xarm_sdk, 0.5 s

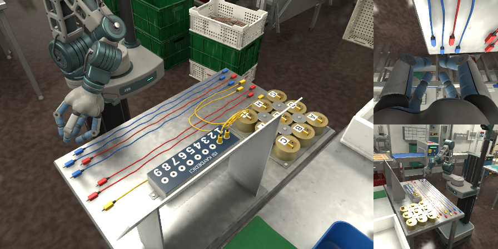R 339 -305 93, -4 -60 -80, 66 -62 43, 30, tips 0 -25 157, 25 0 157, 0 25 157, -25 0 157. Base. Camera 1009 -427 717, -53 46 -71, 66 75 -1
arm.set_servo_cartesian([339.0, -304.9, 93.2, 151.8, 25.0, 34.1])
arm.set_gripper_position(161)
arm.move_thumb(0.0, -24.6, 157.0)
arm.move_index(24.5, 0.0, 157.2)
arm.move_middle(0.0, 24.8, 157.4)
arm.move_ring(-24.6, 0.0, 157.4)
base.move(0.0, 0.0, 0.0)

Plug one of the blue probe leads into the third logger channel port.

arm.set_servo_cartesian([333.0, -310.4, 67.0, 152.3, 24.9, 34.7])
arm.move_thumb(0.0, -24.1, 156.5)
arm.move_index(24.1, 0.0, 156.6)
arm.move_middle(0.0, 25.0, 157.5)
arm.move_ring(-24.9, 0.0, 157.5)
